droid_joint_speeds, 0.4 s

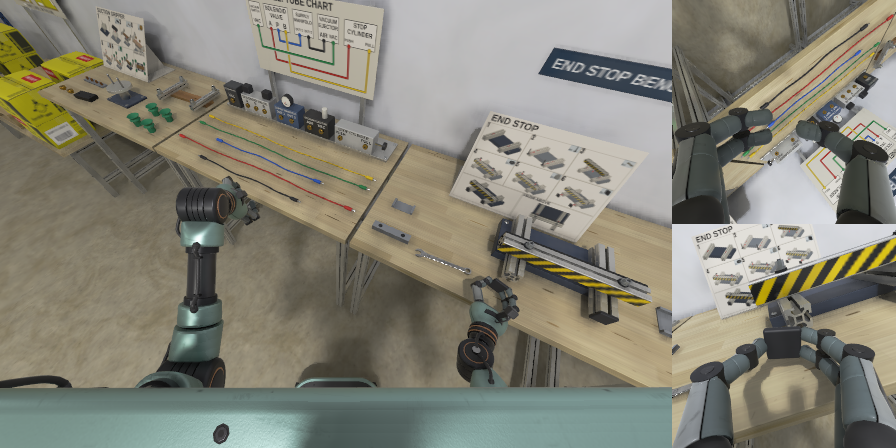R joints -34 13 102 -89 -40 -146, 388 -440 904, 79 -59 -18, -62 -76 -21, 34, tips 0 -27 145, 12 24 146, -12 24 147. L joints 9 2 115 1 -79 -149, 592 250 1037, 70 2 -72, 61 50 61, 23, tips 0 21 130, 12 -19 131, -12 -19 130. Torso joints 820. Base. Head 0 54. Camera 124 0 1572, 58 0 -81, 0 -100 0

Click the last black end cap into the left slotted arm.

[0.02, 0.33, -0.30, -0.43, 0.04, 0.33, 0.85, 0.000, 0.000, 0.000, 0.000, 0.000, 0.000, 0.000, 0.000, 0.000, 0.00, 0.00, 0.00, 0.00, 0.00, 0.00, 0.82, 0.000, 0.000, 0.000, 0.000, 0.000, 0.000, 0.000, 0.000, 0.000, 0.000, 0.000, 0.000, 0.000, 0.00, 0.00]
